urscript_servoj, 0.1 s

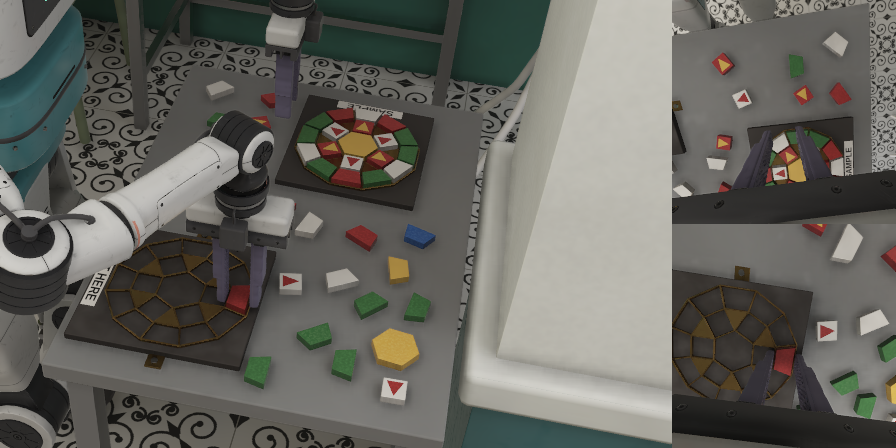R joints 72 43 -82 106 -104 89 -28, 437 -183 878, 0 0 -100, 100 0 0, 33. L joints 104 40 -108 110 97 -78 67, 424 165 950, 0 0 -100, 0 100 0, 37. Torso joints 393. Base. Camera 655 -1116 1896, -8 73 -68, 98 18 8
servoj([1.2560, 0.7558, -1.4323, 1.8537, -1.8137, 1.5543, -0.4893]) # right
rq_move(189) # right
servoj([1.8094, 0.7066, -1.8881, 1.9243, 1.6874, -1.3600, 1.1768]) # left
rq_move(181) # left
set_torso([0.393])
set_base([0.000, 0.000, 0.0000])

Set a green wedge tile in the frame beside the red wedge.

servoj([1.2671, 0.7581, -1.4250, 1.8606, -1.8021, 1.5667, -0.4868]) # right
rq_move(173) # right
